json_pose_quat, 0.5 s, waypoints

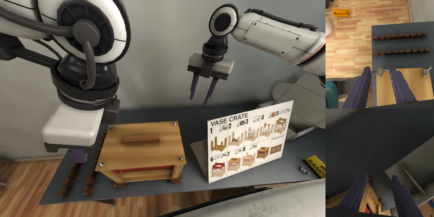R 460 -240 278, 0 0 -100, -66 -75 0, 49. L 295 139 336, 3 47 -88, 100 -5 1, 38. Base. Head -12 46. Camera 148 -17 581, 68 -15 -72, -21 -98 0
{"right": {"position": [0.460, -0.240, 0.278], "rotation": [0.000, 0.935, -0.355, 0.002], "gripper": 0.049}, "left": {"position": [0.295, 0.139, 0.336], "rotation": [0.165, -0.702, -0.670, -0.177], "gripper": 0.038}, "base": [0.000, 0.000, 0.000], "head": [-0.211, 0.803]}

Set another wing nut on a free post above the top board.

{"left": {"position": [0.292, 0.139, 0.265], "rotation": [0.182, -0.642, -0.727, -0.159], "gripper": 0.000}}
